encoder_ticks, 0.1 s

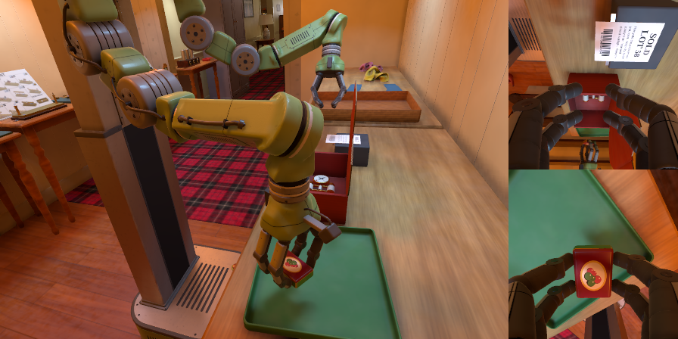R joints 21 -2 47 50 142 116 -114, 500 -355 86, 1 0 -100, -57 -82 0, 39, tips 18 -27 146, 18 28 147, -18 28 147, -18 -28 147. L joints 20 5 41 67 132 165 -83, 510 244 205, 0 -44 -90, 100 0 0, 25, tips 18 21 146, 18 -20 146, -18 -20 146, -18 20 146. Torso joints 805. Base. Camera 570 -697 466, -30 83 -47, 95 30 -8
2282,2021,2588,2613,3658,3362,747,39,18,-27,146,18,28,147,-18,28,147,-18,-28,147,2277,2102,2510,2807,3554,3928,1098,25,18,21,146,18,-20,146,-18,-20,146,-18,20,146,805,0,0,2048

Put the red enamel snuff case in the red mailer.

2221,1979,2651,2652,3597,3466,835,24,18,-18,144,18,14,143,-18,14,143,-18,-14,143,2277,2103,2509,2807,3555,3928,1099,26,18,21,146,18,-21,147,-18,-21,147,-18,21,147,805,0,0,2048
